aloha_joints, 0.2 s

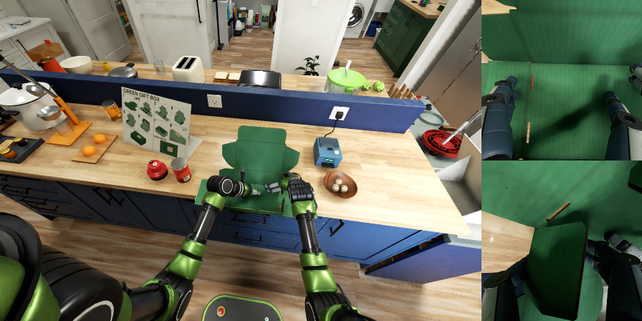R joints -10 5 95 -9 -46 -109, 638 -65 942, 42 57 -71, -77 64 6, 60, tips 0 -40 146, 12 38 147, -12 38 147. L joints -13 3 101 34 -72 87, 580 67 929, 51 2 -86, -4 -100 -4, 126, tips 0 75 145, 12 -74 147, -12 -75 146. Torso joints 709. Base. Head 8 50. Camera 108 11 1711, 64 9 -77, 14 -99 0
[-0.219, 0.051, 1.764, 0.599, -1.257, 1.520, 1.00, 0.000, 0.075, 0.145, 0.012, -0.074, 0.147, -0.012, -0.075, 0.146, -0.177, 0.092, 1.657, -0.163, -0.807, -1.901, 0.48, 0.000, -0.040, 0.146, 0.012, 0.038, 0.147, -0.012, 0.038, 0.147, 0.709, 0.000, 0.000, 0.000, 0.140, 0.873]

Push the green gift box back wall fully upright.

[-0.230, 0.055, 1.747, 0.577, -1.255, 1.523, 1.00, 0.000, 0.075, 0.145, 0.012, -0.074, 0.147, -0.012, -0.074, 0.146, -0.187, 0.063, 1.682, -0.174, -0.806, -1.887, 0.48, 0.000, -0.039, 0.146, 0.012, 0.038, 0.147, -0.012, 0.038, 0.147, 0.709, 0.000, 0.000, 0.000, 0.139, 0.873]
